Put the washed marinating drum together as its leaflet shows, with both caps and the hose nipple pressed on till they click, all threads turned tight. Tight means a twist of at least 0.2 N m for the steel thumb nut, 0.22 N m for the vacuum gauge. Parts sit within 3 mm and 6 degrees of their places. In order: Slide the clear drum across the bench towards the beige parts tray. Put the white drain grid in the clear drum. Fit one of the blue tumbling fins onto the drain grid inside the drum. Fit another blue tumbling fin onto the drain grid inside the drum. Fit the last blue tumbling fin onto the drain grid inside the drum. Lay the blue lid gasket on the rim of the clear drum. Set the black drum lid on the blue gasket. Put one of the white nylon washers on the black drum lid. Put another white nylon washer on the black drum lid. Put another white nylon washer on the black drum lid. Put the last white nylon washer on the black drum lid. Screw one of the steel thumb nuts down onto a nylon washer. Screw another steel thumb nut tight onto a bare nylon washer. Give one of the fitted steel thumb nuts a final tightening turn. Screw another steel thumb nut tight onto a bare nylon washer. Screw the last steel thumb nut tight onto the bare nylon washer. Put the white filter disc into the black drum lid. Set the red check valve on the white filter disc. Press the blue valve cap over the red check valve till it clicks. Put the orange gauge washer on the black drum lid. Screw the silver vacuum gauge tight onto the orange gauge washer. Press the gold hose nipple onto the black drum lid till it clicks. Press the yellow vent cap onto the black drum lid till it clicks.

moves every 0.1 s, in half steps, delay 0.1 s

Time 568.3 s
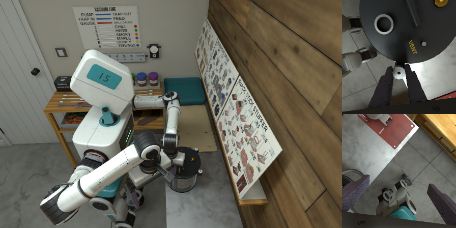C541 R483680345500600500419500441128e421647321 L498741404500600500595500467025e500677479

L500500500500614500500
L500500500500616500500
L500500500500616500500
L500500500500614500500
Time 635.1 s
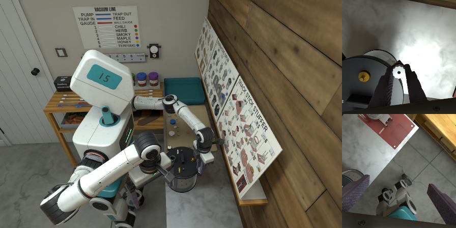C541 R483680345500600500419500441128e421648321 L537739410500600500526500403025e499679475

L500500500500612500500
L500500500500612500500
L500502500500606500510
L500502500500566500508
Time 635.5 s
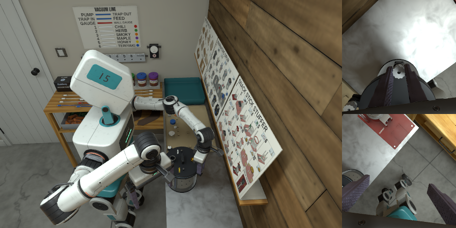C541 R483680345500600500419500441128e421648321 L537740410500600500444500417025e500681475

L500502500500522500500
hold
hold
hold
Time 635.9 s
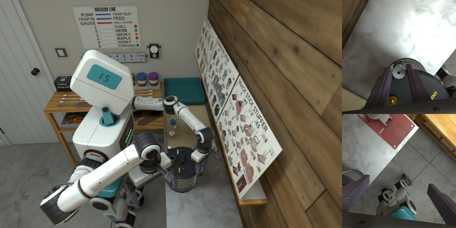C541 R483680345500600500419500441128e421648321 L537740410500600500429500429033e500681475

L500498500500492500500
L500498500500454500500
L500500500500412500500
L500500500500392500500e497486500
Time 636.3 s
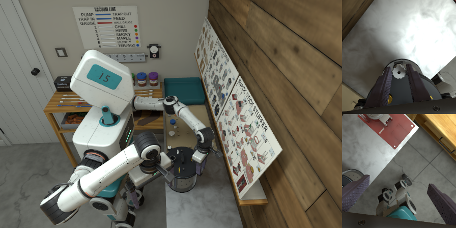C541 R483680345500600500419500441128e421648321 L537740410500600500449500414033e500681475

L500500500500388500500
L500500500500388500500
L500500500500390500500
L500500500500390500500
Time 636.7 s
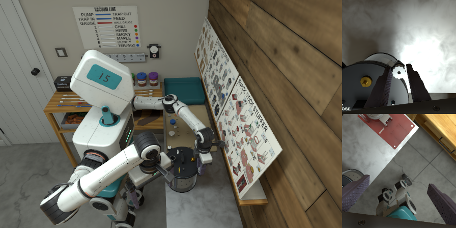C541 R483680345500600500419500441128e421648321 L537740410500600500531500405033e499679475

L500500500500390500500
L500500500500390500500
L499500498500390500500
L499500498500388500500
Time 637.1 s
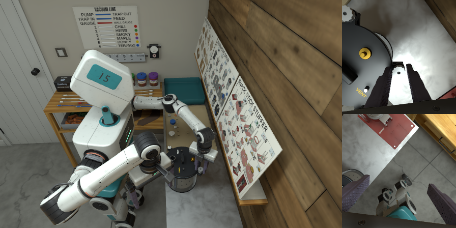C541 R483680345500600500419500441128e421648321 L537740410500600500592500460033e499678475

L500500500500388500500
L500500500499390498500
L500500500499390498500
L501500502500390500500
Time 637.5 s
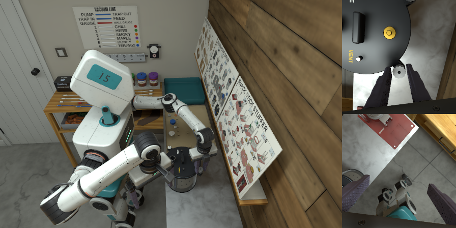C541 R483680345500600500419500441128e421648321 L537740410500600500591500542033e498677474

L500498500500396500487
L500500500500436500500
L500500500500478500500
hold
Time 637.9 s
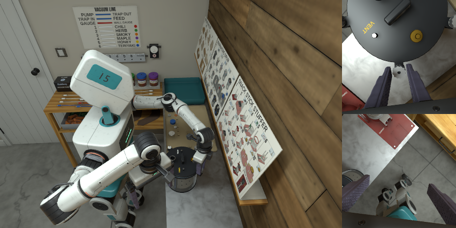C541 R483680345500600500419500441128e421648321 L537740410500600500551500586033e498676474

hold
hold
L500500500500508500500
L500500500500548500494
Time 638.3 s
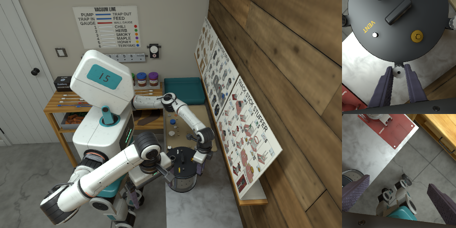C541 R483680345500600500419500441128e421648321 L537740410500600500551500586025e498676474

L500500500500590500500
L500500500500608500500
L500500500500610500500
L500500500500610500500
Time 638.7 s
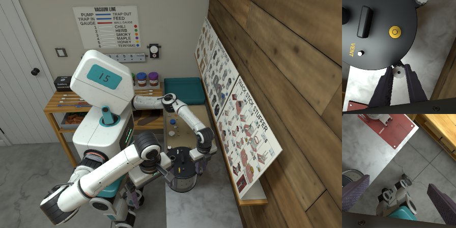C541 R483680345500600500419500441128e421648321 L537740410500600500593500536025e499677475

L500500500500610500500
L500500500500612500500
L500500500500612500500
L500500500500610500500
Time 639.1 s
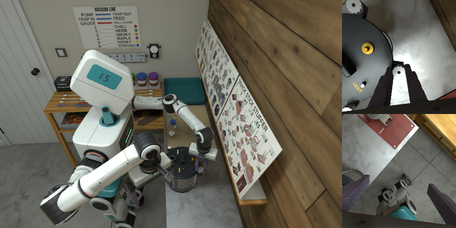C541 R483680345500600500419500441128e421648321 L537740410500600500589500454025e499678475

L500500500500610500500
L500500500500612500500
L500500500500612500500
L502500499500610500500
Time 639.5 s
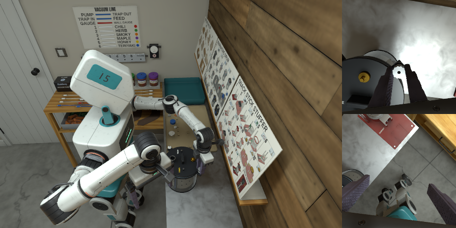C541 R483680345500600500419500441128e421648321 L537740410500600500524500403025e500680475

L502500499500610500500
L502500499500610500500
L502500499500604500510e499496498
L502500499500564500507
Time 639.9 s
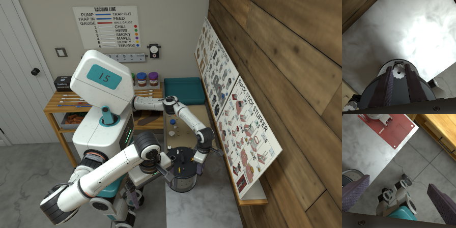C541 R483680345500600500419500441128e421648321 L537740410500600500444500417025e500681475

L502500499500522500500
hold
hold
hold
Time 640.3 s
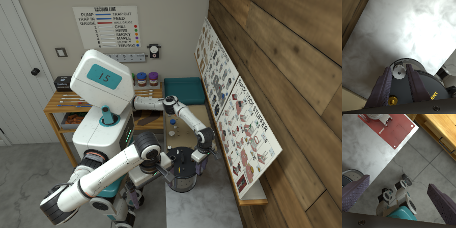C541 R483680345500600500419500441128e421647321 L537740410500600500429500430032e500680475

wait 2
L500500500500452500500
L500500500500406500500
L500500500500390500500
L500500500500390500500
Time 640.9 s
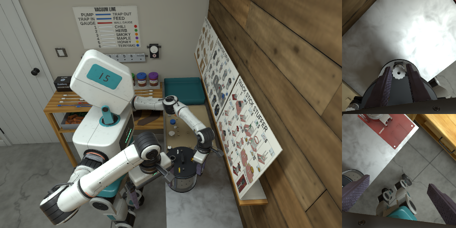C541 R483680345500600500419500441128e421647321 L537740410500600500458500409032e499680475

L500500500500390500500
L500500500500388500500
L500500500500388500500
L500500500500390500500
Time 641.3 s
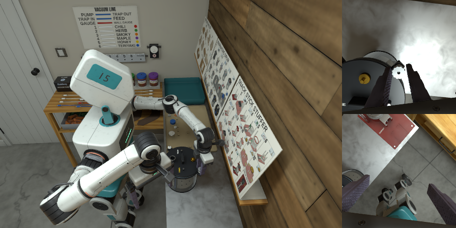C541 R483680345500600500419500441128e421647321 L537740410500600500540500409032e499679475

L500500500500390500500
L500500500500390500500
L500500500500388500500
L500500500500388500500
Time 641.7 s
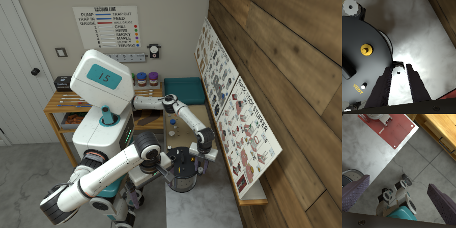C541 R483680345500600500419500441128e421647321 L537740410500600500595500470032e499678475

L500500500500390500500e496488501
L500500500500390500500
L500500500499390498500
L500500500500398500488
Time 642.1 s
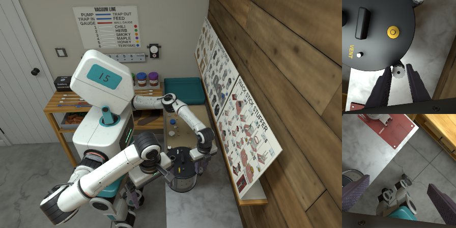C541 R483680345500600500419500441128e421647321 L537740410500600500586500552032e498676474

L500500500500436500500
L499500498500478500500
hold
L500500500
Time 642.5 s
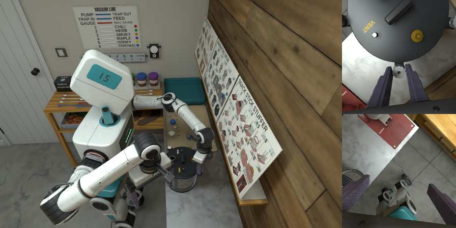C541 R483680345500600500419500441128e421647321 L537740410500600500550500586025e498675474

hold
L500500500500508500494
L500500500500546500500
L500500500500588500500
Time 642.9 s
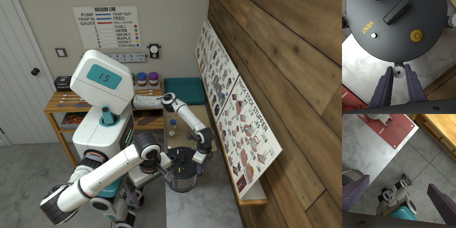C541 R483680345500600500419500441128e421647321 L537740410500600500557500582025e498676474

L500500500500608500500
L500500500500612500500
L500500500500610500500
L500500500500610500500
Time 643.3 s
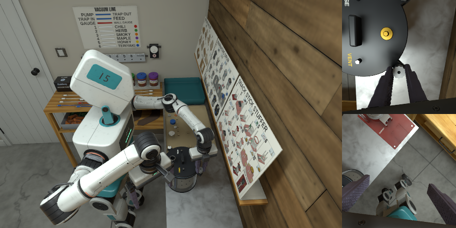C541 R483680345500600500419500441128e421647321 L537740410500600500599500516025e499677475

L500500500500612500500
L501500502500612500500
L501500502500610500500
L501500502500610500500
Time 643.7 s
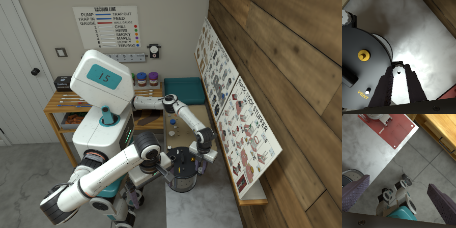C541 R483680345500600500419500441128e421647321 L537740410500600500577500436025e499679475

L501500502500610500500
L503500500500610500500
L502500499500610500500
L502500499500612500500
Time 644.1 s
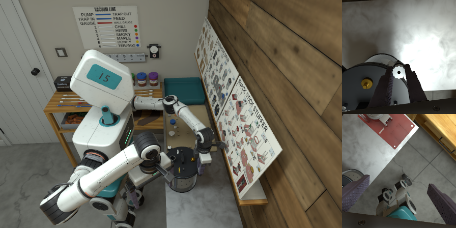C541 R483680345500600500419500441128e421647321 L537740410500600500503500400025e500680475

L502500499500612500500
L502500499500602500510
L502500499500564500508
hold
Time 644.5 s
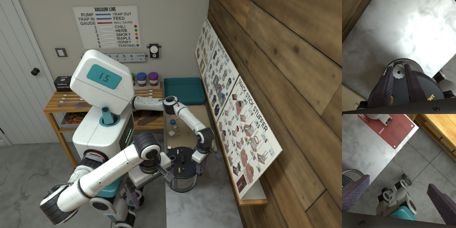C541 R483680345500600500419500441128e421647321 L537740411500600500432500426025e500681475

hold
hold
hold
L500500500500492500500
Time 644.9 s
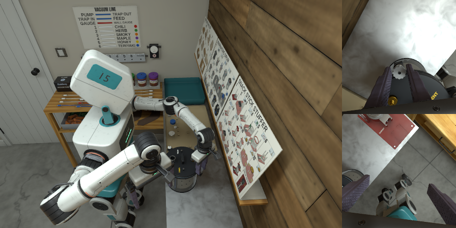C541 R483680345500600500419500441128e421647321 L537740410500600500429500429033e500681475

L500500500500454500500
L500500500500412500500
L500500500500392500500e497486502
L500500500500388500500
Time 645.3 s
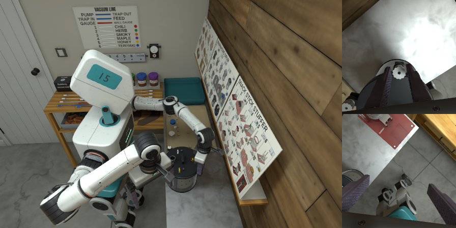C541 R483680345500600500419500441128e421647321 L537740410500600500468500405033e500681475

L500500500500390500500
L499500498500390500500
L499500498500390500500
L500500500500390500500
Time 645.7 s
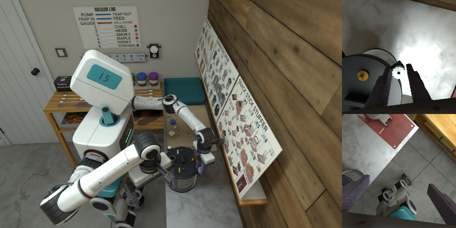C541 R483680345500600500419500441128e421647321 L537740410500600500550500413033e499679475

L501500502500388500500
L500500500500388500500
L500500500500390500500
L500500500500390500500
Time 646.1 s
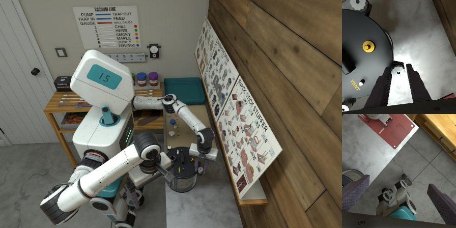C541 R483680345500600500419500441128e421647321 L537740410500600500598500480033e499678474

L500500500500390500500
L500500500500390500500
L500500500499388498500
L500500500499396498487
